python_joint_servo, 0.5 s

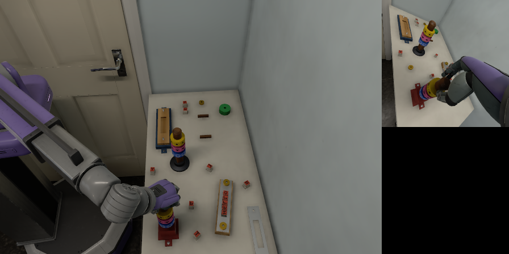R joints 48 92 152 37 -89 -86, 550 -390 210, 0 0 -100, 78 62 0, 38, tips 15 21 122, 23 74 123, 6 74 123, -9 31 78, -18 32 70. Torso joints 710. Base. Camera 590 -755 982, 8 63 -77, 99 -15 -2
arm.servo_j([0.840, 1.605, 0.152, 0.646, -1.560, -1.503])
arm.gripper.move(0.038)
arm.move_thumb(0.015, 0.021, 0.122)
arm.move_index(0.023, 0.074, 0.123)
arm.move_middle(0.006, 0.074, 0.123)
arm.move_ring(-0.009, 0.031, 0.078)
arm.move_little(-0.018, 0.032, 0.070)
torso.move(0.710)
base.move(0.000, 0.000, 0.000)

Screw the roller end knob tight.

arm.servo_j([0.841, 1.605, 0.145, 0.643, -1.524, -1.453])
arm.gripper.move(0.013)
arm.move_thumb(0.015, 0.028, 0.122)
arm.move_index(0.023, 0.063, 0.123)
arm.move_middle(0.006, 0.065, 0.122)
arm.move_ring(-0.008, 0.031, 0.077)
